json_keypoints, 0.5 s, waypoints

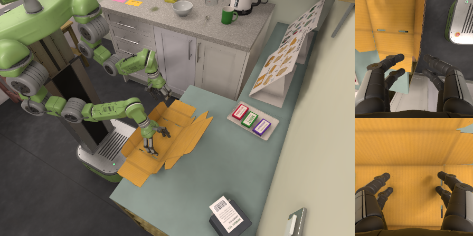R 577 -53 26, 44 -1 -90, -3 -100 0, 100, tips 18 -58 147, 18 58 146, -18 58 147, -18 -58 146. L 460 173 94, 21 -1 -98, -98 2 -21, 40, tips 18 28 147, 18 -28 147, -18 -28 147, -18 28 147. Base. Camera 940 -464 976, -31 50 -81, 88 48 -4
{"right": {"points": [523.6, -52.0, 133.1, 578.3, 6.8, 25.6, 575.2, -113.5, 25.6], "thumb": [18.4, -58.2, 146.8], "index": [18.4, 58.1, 146.4], "middle": [-18.4, 58.5, 146.5], "ring": [-18.4, -57.8, 146.4]}, "left": {"points": [434.6, 174.2, 211.7, 430.8, 174.1, 88.1, 489.6, 172.7, 100.9], "thumb": [18.4, 28.1, 146.8], "index": [18.4, -28.1, 146.8], "middle": [-18.4, -27.9, 146.8], "ring": [-18.4, 28.4, 146.6]}, "base": [0.0, 0.0, 0.000]}

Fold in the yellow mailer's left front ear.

{"right": {"points": [522.9, -53.0, 120.0, 576.8, 5.8, 12.0, 574.0, -114.5, 12.2], "thumb": [18.4, -58.3, 146.8], "index": [18.4, 58.4, 147.2], "middle": [-18.4, 56.4, 147.7], "ring": [-18.4, -58.4, 146.8]}, "left": {"points": [471.1, 179.9, 162.0, 449.6, 177.2, 40.2, 509.6, 174.2, 44.5], "thumb": [18.4, 28.5, 146.7], "index": [18.4, -27.8, 147.0], "middle": [-18.4, -28.1, 146.9], "ring": [-18.4, 28.5, 146.8]}, "base": [-0.1, 0.0, 0.000]}
